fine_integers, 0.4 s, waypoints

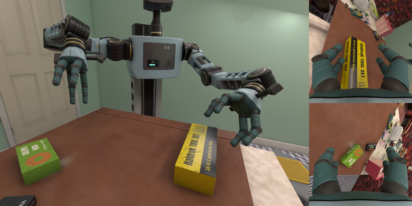R 451 -416 177, 61 -9 -79, 78 -11 61, 112, tips 19 -66 131, 19 66 131, -19 66 131, -19 -66 131. L 675 -65 117, 28 -86 -42, -54 -50 67, 81, tips 19 48 131, 19 -49 131, -19 -49 131, -19 49 131. Camera 914 -361 282, -88 37 -31, 38 93 2
45148,-41625,17681,19479,16978,5759,11170,1850,-6628,13089,1857,6604,13116,-1857,6604,13116,-1857,-6603,13110,67521,-6497,11708,20221,-4329,6598,8078,1857,4844,13144,1857,-4854,13116,-1857,-4854,13116,-1857,4853,13116

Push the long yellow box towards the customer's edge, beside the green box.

45145,-41628,17675,19477,16978,5754,11150,1850,-6631,13086,1857,6595,13122,-1857,6595,13122,-1857,-6610,13104,67117,-6762,8339,20220,-4328,6595,8119,1857,4864,13142,1857,-4873,13142,-1857,-4873,13142,-1857,4870,13142
